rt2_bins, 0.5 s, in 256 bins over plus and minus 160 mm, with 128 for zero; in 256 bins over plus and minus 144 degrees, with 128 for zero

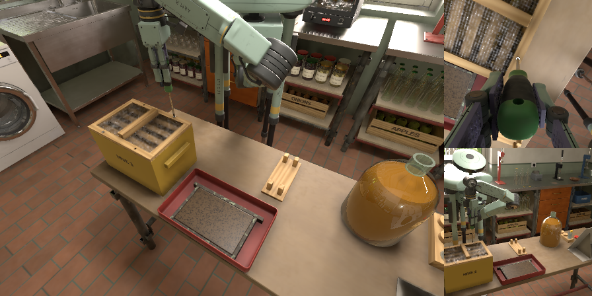R 455 -256 365, 0 2 -100, -100 1 0, 31. Base. Camera 1078 -5 686, -70 -9 -71, -12 99 -1

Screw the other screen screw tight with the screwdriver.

0 128 129 134 128 128 144 224 128 128 128
